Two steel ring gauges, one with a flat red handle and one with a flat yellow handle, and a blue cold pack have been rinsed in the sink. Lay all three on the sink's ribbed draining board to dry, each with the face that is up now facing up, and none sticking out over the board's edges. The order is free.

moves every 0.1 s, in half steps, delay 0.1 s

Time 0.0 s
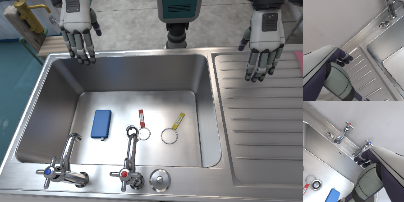C560 R447590349500600500495500400093t515490622i521603619m504605623r487605619l472601598e404589425 L554603337500600500505500600093t515510622i521397619m504395623r487394619l472398598e619594399

hold
Rm500499500
Ri498500500m500485501r500493502l500498501
Ri496500500m500461494r500464501l501481507 L500498500
Ri495500500m501442477r501441485l504457503
R500498502m502447465r503437465l509439482
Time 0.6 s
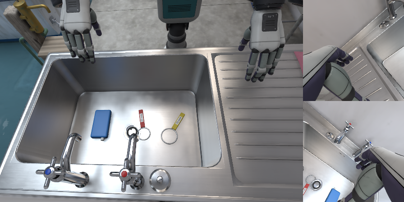C560 R447590349500600500495500400086t515490622i519603619m504580622r487585623l472592603e404589425 L554603337500600500505500600093t515510622i521397619m504395623r487394619l472398598e619594399

Rm502468470r505459461l509450468 L500500502
Ri499500500r503482470l507472469
Rm501496493r501497490
Rm500499497r500499497l502498494
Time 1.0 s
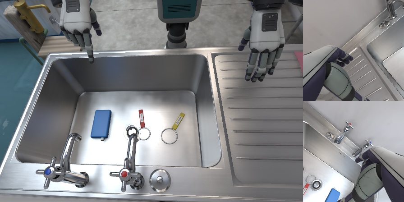C560 R447590349500600500495500400065t515490622i516603619m506537589r491532582l481534575e404589425 L554603337500600500505500600093t515510622i521397619m504395623r487394619l472398598e619594399

Rr500499498l501499498e498494506
Rr500499496e496478516
Rl500500499e495466526
R500498502r500500498e497466524
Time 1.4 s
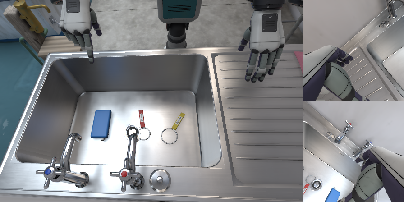C560 R447590349500600500495500400065t515490622i516603619m506536587r491531580l482532571e403587426 L554604337500600500505500600093t515510622i521397619m504395623r487394619l472398598e619594399

Re499468522
Rr500500499e499472522
Re501470522
Re503466524
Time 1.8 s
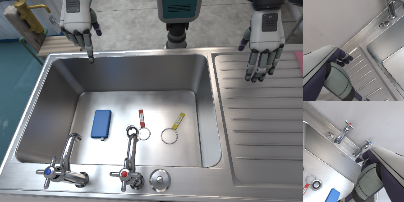C560 R447590349500600500495500400065t515490622i516603619m506536587r491531579l482533571e403580431 L554604337500600500505500600093t515510622i521397619m504395623r487394619l472398598e619594399

Re505466522
hold
hold
hold
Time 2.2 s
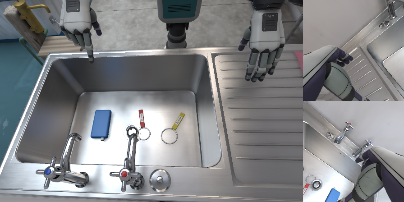C560 R447590350500600500495500400065t515490622i516603619m506536587r491531579l482533570e403574436 L554603337500600500505500600093t515510622i521397619m504395623r487394619l472398598e619594399

R502520498500508500500t500503500i500497501 L520492501500502500500
R506542494500516500500t500507500i500494502 L544486501500506500500
R508562490500522500500t500510500i499491502e500508494 L566480498500510500500
R510576486500528500500t500511500i499490502e502508490 L580478500500512500500
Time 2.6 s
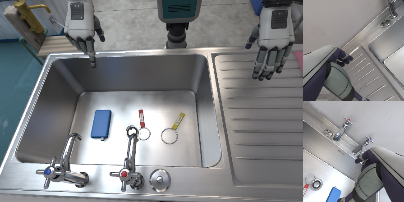C560 R447595349500600500489500401061t515493622i516601619m506536587r491531579l482533570e403575435 L559602337500600500507500600093t515510622i521397619m504395623r487394619l472398598e622594401

R510586486498534500500t500510497i499490498e505512480 L592472499500514500500
R512594484498536500500t500511490i500491494e509512474 L600470499500516500500
R512598484500536500500t500510487i500491489 L592474499500514500500
R512598484500536500500t500509488i501491486 L578476500500512500500
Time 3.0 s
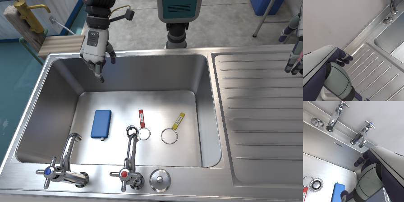C560 R450616345500600500462500407038t515509617i515587618m506536587r491531579l482533570e404578431 L581596337500600500519500598093t515510622i521397619m504395623r487394619l472398598e631595409

R510598484500536500500t501509492i502490490 L560482500500508500500
R510598486500536500500t501506496i501496494e525518455 L542486501500506500500
R510600490500536500500t501505497i501496498e529520453 L522494499
R510602492500536500500t500503498e527526455 L506498500
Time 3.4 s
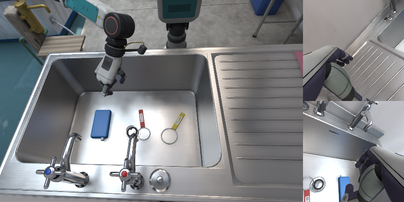C560 R452638341500600500439500421024t516518606i516577606m506536587r491531579l482533570e409582422 L593592336500600500525500597093t515510622i521397619m504395623r487394619l472398598e634595413

R508604496498536500500t500504499i501494498m500499499r500500498l501500499e531532453
R506604500498536500500t500501500i500499500m501500500r500500499l501500500e531536455
R506604504500534500500m500500501 L500498502
R506602506500532500500m500500501l500500501
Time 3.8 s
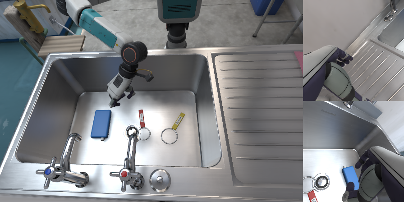C560 R454662341500600500420500441018t516521605i517574605m507536586r491532578l482532570e415589411 L593593336500600500525500597093t515510622i521397619m504395623r487394619l472398598e634596413

R506604510500532500500
R504604514500532500500e533552465
R502602516500532500500
R504598514498530500500
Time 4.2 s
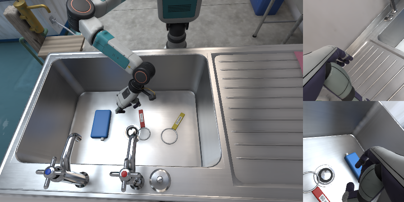C560 R455682343500600500409500459019t516521605i517575605m506536587r491532578l482532570e422600403 L593592336500600500525500597093t515510622i521397619m504395623r487394619l472398598e635595413

R504590514500528500500
R502576512500524500500e526548483
R500558510500518500500e522534487
R502540508500512500500
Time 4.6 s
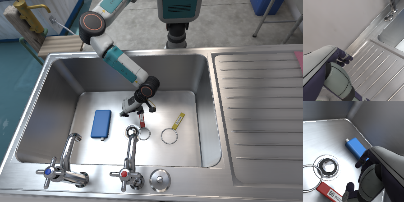C560 R456704346500600500402500481020t516521605i517575605m506536587r491532578l482532570e428613398 L593593336500600500525500597093t515510622i521397619m504395623r487394619l472398598e635595413

R502520504
hold
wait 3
R498498500
hold
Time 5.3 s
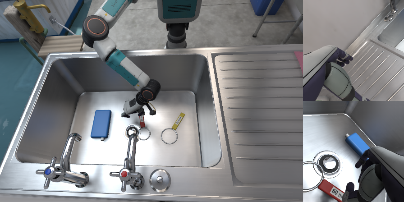C560 R456708346500600500401500485020t516521605i517575605m506536587r491532578l482532570e430616397 L593593336500600500525500597093t515510622i521397619m504395623r487394619l472398598e634595413

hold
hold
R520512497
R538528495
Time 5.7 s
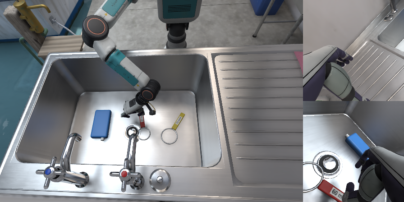C560 R456708346500600500401500485020t516521605i517575605m506536587r491532578l482532570e430616397 L593593336500600500525500597093t515510622i521397619m504395623r487394619l472398598e634595413

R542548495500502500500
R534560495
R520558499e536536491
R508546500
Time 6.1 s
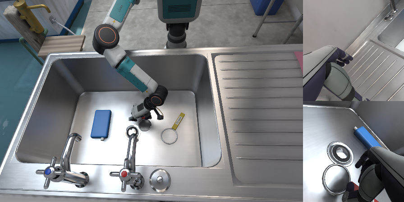C560 R464719345500600501401500486020t516521605i517575605m506536587r491532578l482532570e439624394 L593593336500600500525500597093t515510622i521397619m504395623r487394619l472398598e634595413

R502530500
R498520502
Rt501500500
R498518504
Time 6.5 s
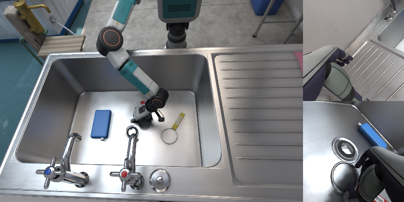C560 R465723345501600500401501486019t515521605i517575605m506536587r491532578l482532570e442628394 L593592337500600500525500597093t515510622i521397619m504395623r487394619l472398598e635595413

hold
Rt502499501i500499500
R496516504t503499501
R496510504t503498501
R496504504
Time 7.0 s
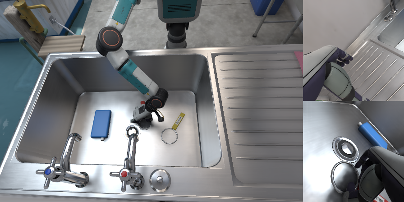C560 R465723345502600500401502486019t516522605i517575605m506536587r491532578l482532570e441628394 L593592337500600500525500597093t515510622i521397619m504395623r487394619l472398598e635595413

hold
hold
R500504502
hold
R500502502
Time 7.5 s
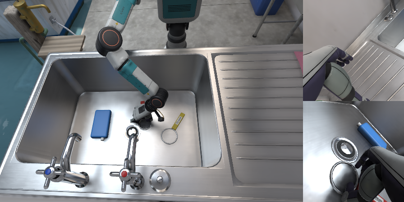C560 R465723345501600500401501486019t517521605i517575605m506536587r491532578l482532570e441628394 L593592337500600500525500597093t515510622i521397619m504395623r487394619l472398598e635595413

R500492502
R500476500
R498454500
R500442508t499501500e482460501
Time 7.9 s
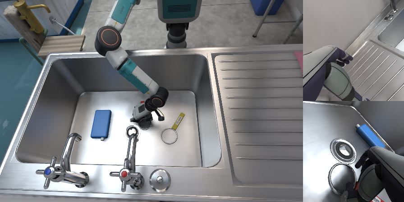C560 R465720345500600500401500486020t518520605i517575605m506536587r491532578l482532570e440626394 L593593336500600500525500597093t515510622i521397619m504395623r487394619l472398598e635595413

R507448534500502500500e476460505
R510468560500504500500e474474509
R510508558500504500500
R507544542e494538508
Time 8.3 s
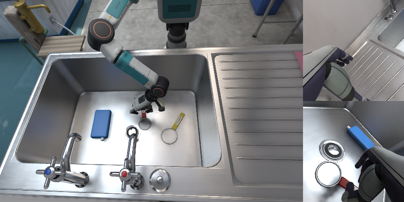C560 R466711352500600500401500487019t517521605i517575605m506536587r491532578l482532570e435619395 L593592336500600500525500597093t515510622i521397619m504395623r487394619l472398598e634595413

R505558522e500556508
R500550506e506546506
R500534500
R500518500
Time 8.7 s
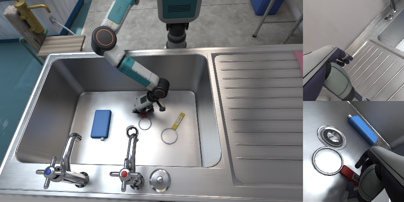C560 R467722357500600500401500488019t517521605i517575605m506536587r491532578l482532570e435628397 L593592336500600500525500597093t515510622i521397619m504395623r487394619l472398598e634595413

R500508502
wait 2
Rt500503499i500497500
Rt500504499i500495500
Rt500504499
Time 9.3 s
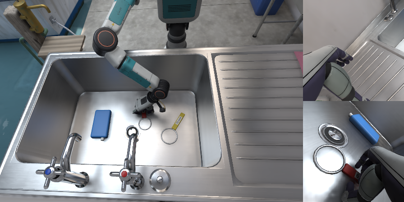C560 R467724358500600500401500488017t517522605i517573605m506536587r491532578l482532570e436630397 L593593336500600500525500597093t515510622i521397619m504395623r487394619l472398598e635595413

Rt500503499i500495500
Rt500503500i500495500
hold
Rt501503500i501495500
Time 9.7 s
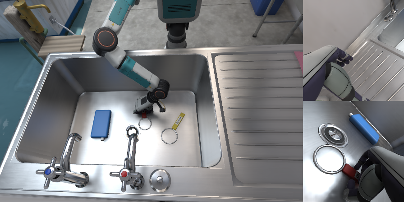C560 R467724358500600500401500488010t517526604i518568605m506536587r491532578l482532570e436630397 L593593336500600500525500597093t515510622i521397619m504395623r487394619l472398598e635595413

Ri501495500
Rt501503499i501495499
Rt500499499i500499499
Rt499502498i500497498m500500498r500499498l501500499
Rt500505498i501495497m500498496r500499496l501499496
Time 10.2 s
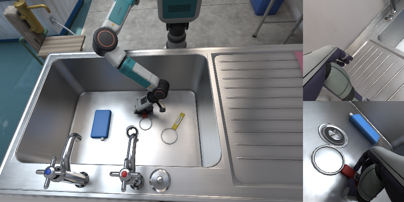C560 R467724358500600500401500488007t518528604i518564605m506536587r491532578l482532570e436630397 L593592336500600500525500597093t515510622i521397619m504395623r487394619l472398598e635595413

Rm500498496l502499496
Rt500506499i501494498m500498496r500499496l502499496
Rt500505498m500498496r500499496l502500496
Rm500498496r500499496l501499496
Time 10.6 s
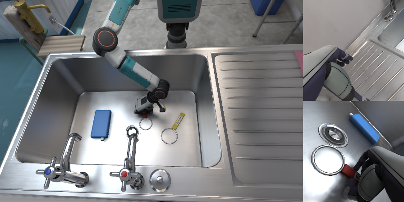C560 R467724358500600500401500488005t518529604i518564605m506534583r491531575l483531566e436630397 L593592336500600500525500597093t515510622i521397619m504395623r487394619l472398598e635595413

R500496500i501493497m500499496r500499496l501499496
R500488500m500499496r500499496l500499496
R500480500m500499496r500499496
R500472502m500499496r500499496l500500498
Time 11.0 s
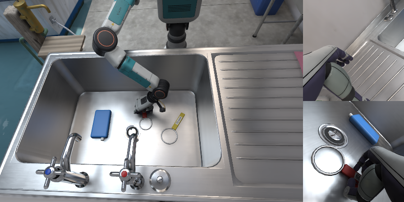C560 R467723357500600500401500488003t518529604i518564605m506532578r492529571l484530561e436629397 L593593336500600500525500597093t515510622i521397619m504395623r487394619l472398598e635595413

R500466502m500499496r500499496l500501498
R500456500
R500454500m500500497r500500496l500501499
R500460500e494472498
